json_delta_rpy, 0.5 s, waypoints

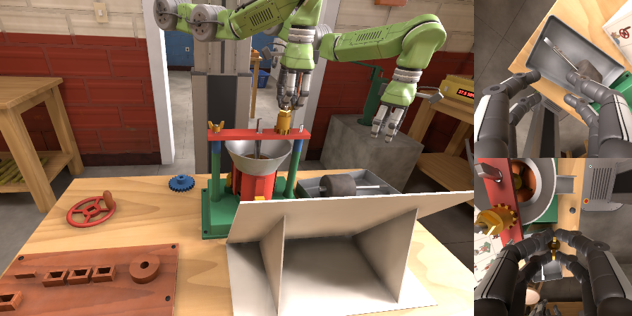R 447 140 297, -1 -1 -100, -100 -1 1, 0, tips 18 -5 146, 18 10 146, -18 8 146, -18 -7 146. L 473 432 220, 0 0 -100, 65 -76 0, 33, tips 19 25 147, 18 -25 147, -18 -24 147, -18 25 146. Base. Camera 1051 -90 490, -85 14 -50, 13 99 5

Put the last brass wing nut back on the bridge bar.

{"right": {"position": {"x": 75.6, "y": 10.7, "z": 6.4}, "rotation": {"roll": 0.5, "pitch": -0.5, "yaw": 0.0}, "thumb": {"thumb_x": 0.4, "thumb_y": 13.8, "thumb_z": -7.2}, "index": {"index_x": 0.0, "index_y": -20.6, "index_z": -10.0}, "middle": {"middle_x": 0.0, "middle_y": -18.7, "middle_z": -9.3}, "ring": {"ring_x": 0.0, "ring_y": 19.0, "ring_z": -10.1}}, "left": {"position": {"x": -0.2, "y": -0.4, "z": 0.0}, "rotation": {"roll": -0.1, "pitch": 0.0, "yaw": 0.0}, "thumb": {"thumb_x": 0.0, "thumb_y": 0.0, "thumb_z": 0.4}, "index": {"index_x": 0.0, "index_y": 0.2, "index_z": 0.1}, "middle": {"middle_x": 0.0, "middle_y": -0.1, "middle_z": -0.2}, "ring": {"ring_x": 0.0, "ring_y": -0.8, "ring_z": 0.2}}, "base": {"forward": -0.1, "left": 0.0, "turn_left": 0.0}}
